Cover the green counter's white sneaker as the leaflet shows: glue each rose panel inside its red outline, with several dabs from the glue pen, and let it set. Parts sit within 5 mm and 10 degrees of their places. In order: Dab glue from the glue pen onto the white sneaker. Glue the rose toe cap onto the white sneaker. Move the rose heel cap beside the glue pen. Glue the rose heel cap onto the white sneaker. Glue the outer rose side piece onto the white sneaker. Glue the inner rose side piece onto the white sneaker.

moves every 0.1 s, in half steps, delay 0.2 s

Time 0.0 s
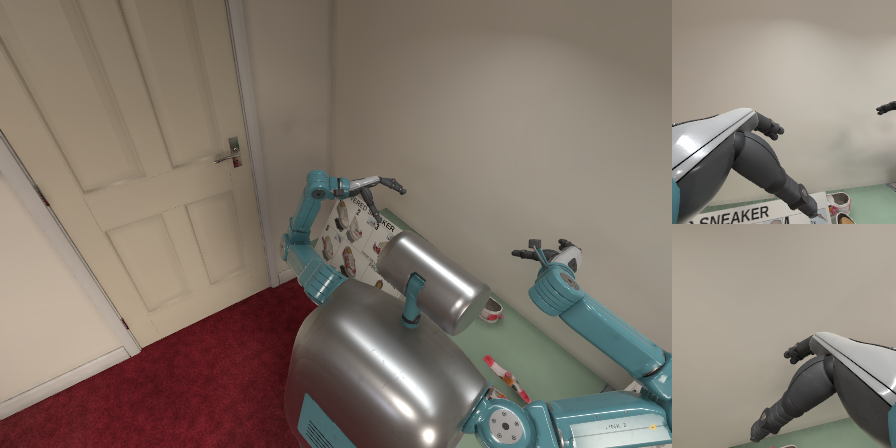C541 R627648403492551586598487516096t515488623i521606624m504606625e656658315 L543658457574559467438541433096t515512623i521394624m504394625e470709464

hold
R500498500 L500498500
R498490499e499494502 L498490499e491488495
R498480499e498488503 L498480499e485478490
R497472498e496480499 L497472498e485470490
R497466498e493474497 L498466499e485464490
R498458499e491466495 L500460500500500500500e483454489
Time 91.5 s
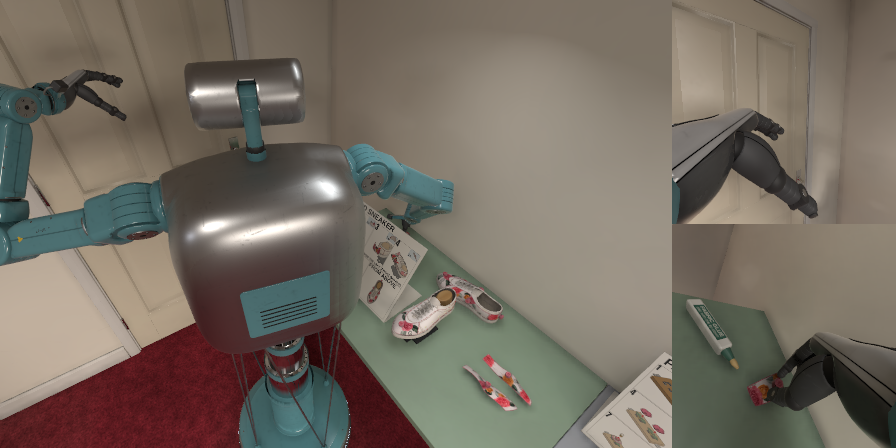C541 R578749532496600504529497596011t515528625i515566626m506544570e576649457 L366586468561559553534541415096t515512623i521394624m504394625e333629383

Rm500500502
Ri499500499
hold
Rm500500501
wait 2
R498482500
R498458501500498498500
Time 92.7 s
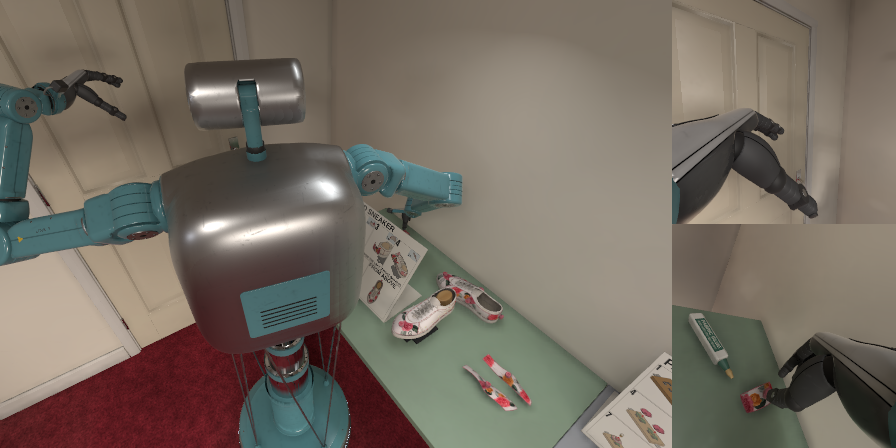C541 R577738533499600505524495597012t515528625i515566625m506543574e580643456 L366586468561559553534541415096t515512623i521394624m504394625e333629383

R468400521506468483500
R471402518509468482500
R478406513511468482500
R485408511513468482500
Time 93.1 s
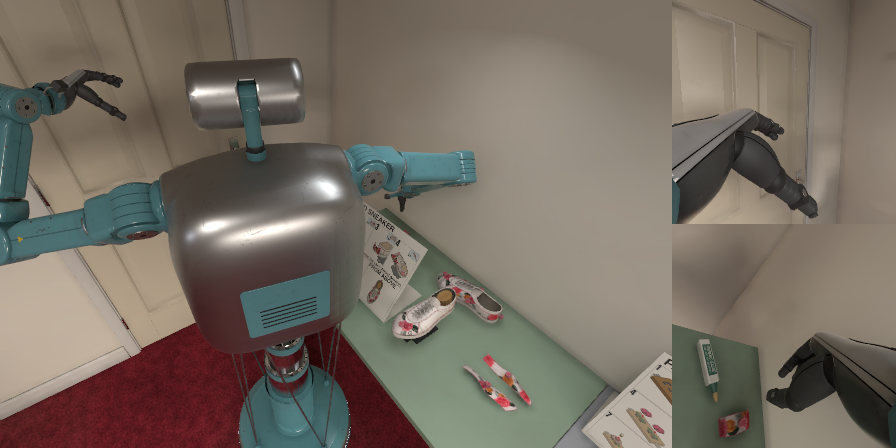C541 R571717538510599511501489599012t515528625i515566625m506543574e586627458 L366586468561559553534541415096t515512623i521394624m504394625e333629383

R494414507516470483500
R500420502518472484500
R504422499518472486500
R509424496520472486500
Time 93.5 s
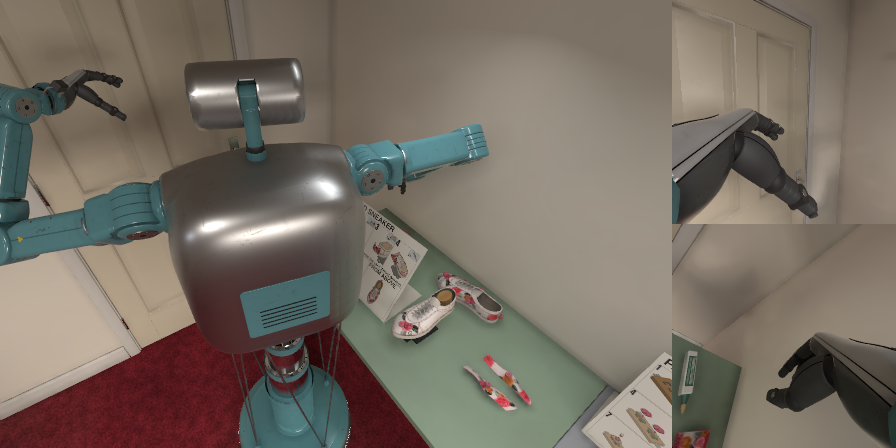C541 R568698540520595525476480595012t515528625i515566625m506543574e588609458 L366586468561559553534541415096t515512623i521394624m504394625e333629383

R509428496520472486500
R509436496518474486500
R507450496515480489500
R505466497510486492500
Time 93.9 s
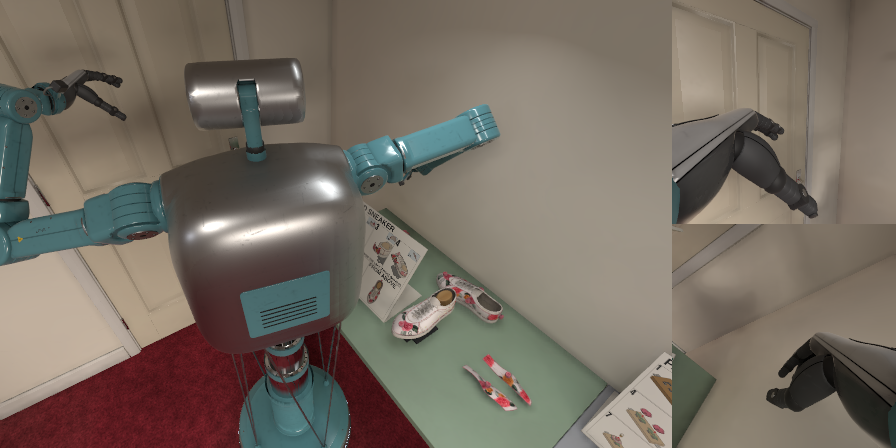C541 R570681540523588542455471584012t515528625i515566625m506543574e588595454 L366586468561559553534541415096t515512623i521394624m504394625e333629383

R502484500
hold
hold
R500500500
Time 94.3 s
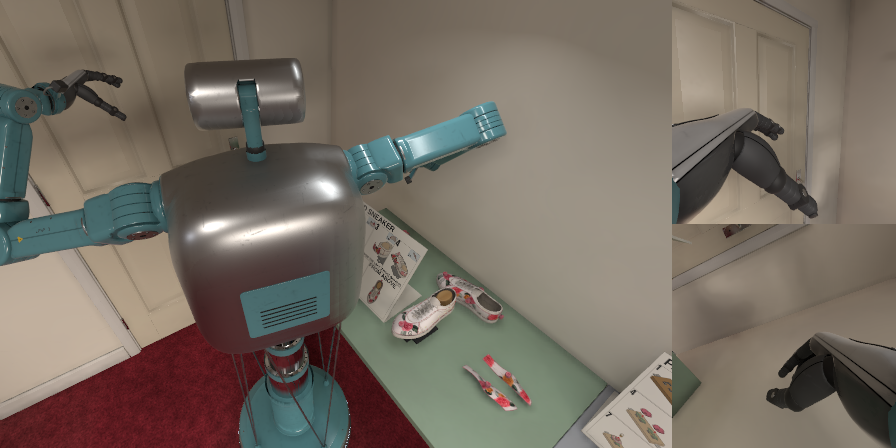C541 R571675540523584549447469578012t515528625i515566625m506543574e589591449 L366586468561559553534541415096t515512623i521394624m504394625e333629383

B499500500
B490497500
B476492500
R505498495502500500500 B464488499
B459486499
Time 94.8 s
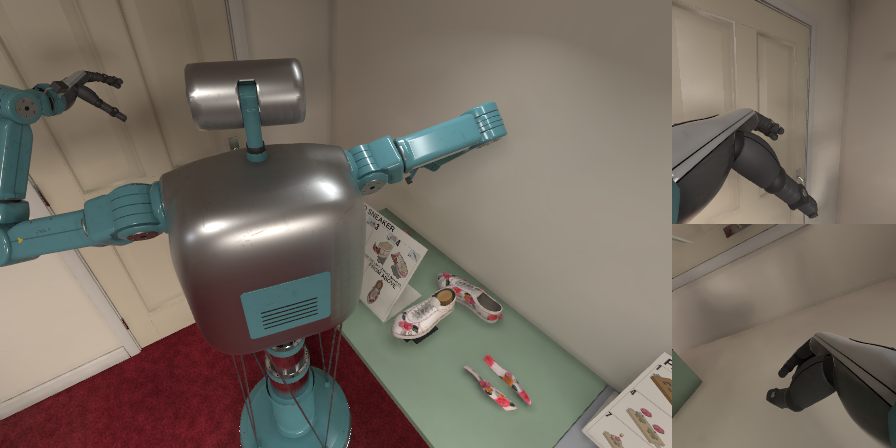C541 R572675539523584549446469579012t515528625i515566625m506543574e590591448 L367587467561559553534541415096t515512623i521394624m504394625e334629381

B463487500
B475492500
hold
hold
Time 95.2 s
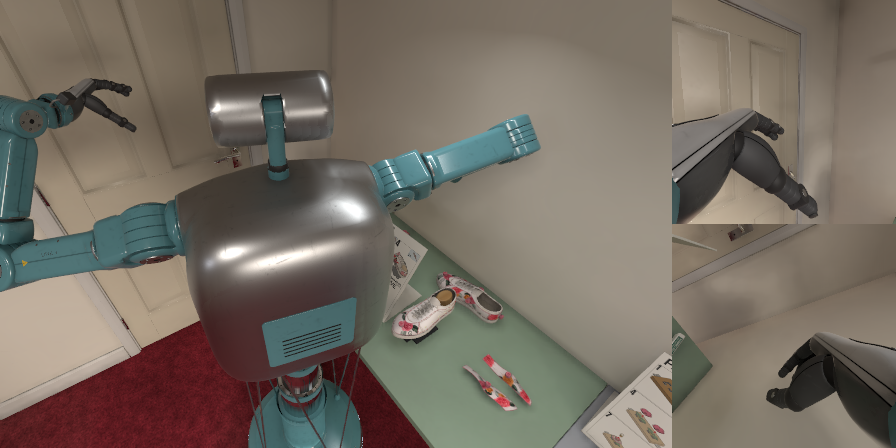C541 R585675523523583550447468578012t515528625i515566625m506543574e601591434 L380586451561559553534542415096t515512623i521394624m504394625e345629368

hold
hold
hold
hold
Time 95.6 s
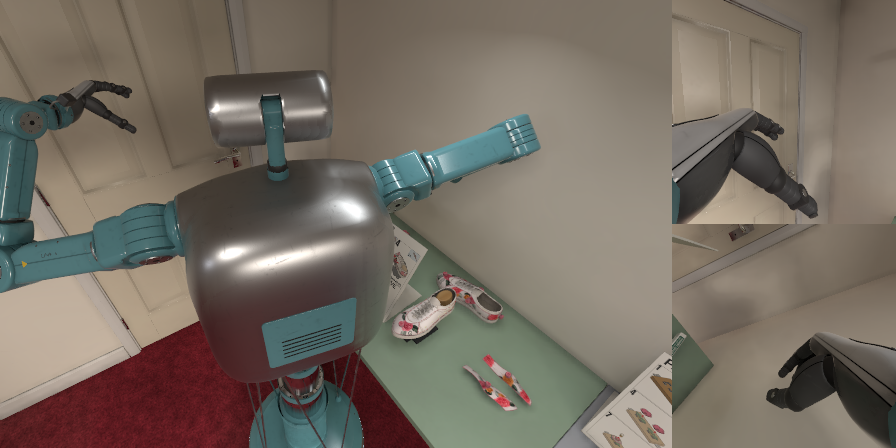C541 R584675524523584550447468578012t515528625i515566625m506543574e602591432 L379587452561559553534541415096t515512623i521394624m504394625e346629366

hold
hold
R500506500 L500506500
R500516498e504526493 L502516500e499514496
